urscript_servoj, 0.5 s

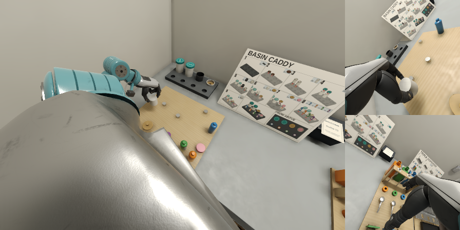R joints 26 57 0 124 53 -92 27, 461 -371 201, 1 0 -100, 100 0 1, 96, tips 15 -12 123, 21 106 124, 4 106 125. L joints -25 21 58 140 59 -91 -14, 252 447 107, -1 0 -100, -100 0 1, 23, tips 15 -19 124, 15 -71 125, 6 -43 67. Torso joints 313. Base. Camera 106 59 537, 32 47 -82, 83 -56 0
servoj([0.4537, 0.9941, 0.0048, 2.1565, 0.9198, -1.5973, 0.4758]) # right
rq_move(0) # right
set_thumb([0.015, -0.012, 0.123]) # right
set_index([0.021, 0.106, 0.124]) # right
set_middle([0.004, 0.106, 0.125]) # right
servoj([-0.4433, 0.3641, 1.0206, 2.4440, 1.0373, -1.5851, -0.2384]) # left
rq_move(195) # left
set_thumb([0.015, -0.019, 0.124]) # left
set_index([0.015, -0.071, 0.125]) # left
set_middle([0.006, -0.043, 0.067]) # left
set_torso([0.313])
set_base([0.000, 0.000, 0.0000])

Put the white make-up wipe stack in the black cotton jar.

servoj([0.4501, 0.9930, 0.0047, 2.1551, 0.9177, -1.5940, 0.4747]) # right
servoj([-0.0459, 0.6238, 0.5832, 2.2838, 0.7114, -1.6613, 0.1907]) # left
rq_move(233) # left
set_thumb([0.015, -0.026, 0.124]) # left
set_index([0.015, -0.065, 0.125]) # left
set_torso([0.315])
